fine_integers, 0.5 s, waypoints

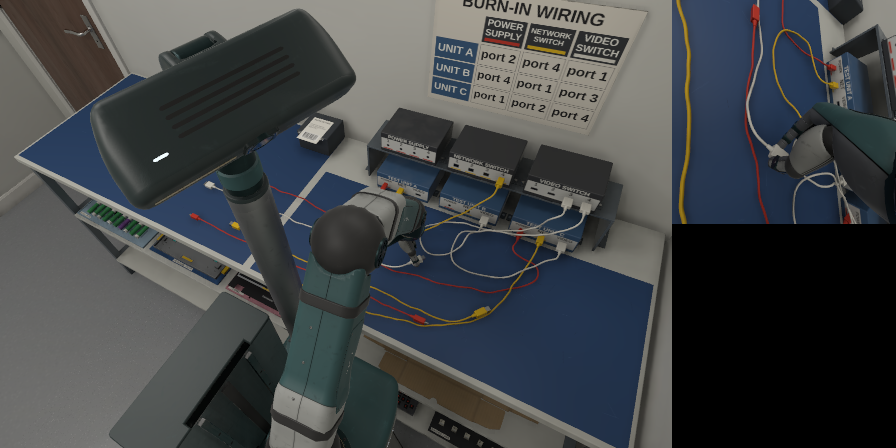R 22 528 902, 40 -12 -91, -59 73 -35, 7, tips 15 31 124, 15 61 126, 7 45 63. Base. Camera 223 -42 1819, -38 49 -78, 86 50 -10
2153,52791,90200,-9786,25956,-3678,686,1508,3107,12446,1533,6129,12568,690,4455,6324,0,0,0

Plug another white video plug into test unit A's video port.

-148,54111,89973,-18166,18593,-5527,0,1715,4819,11880,1846,4469,11984,688,4455,6312,10,0,2
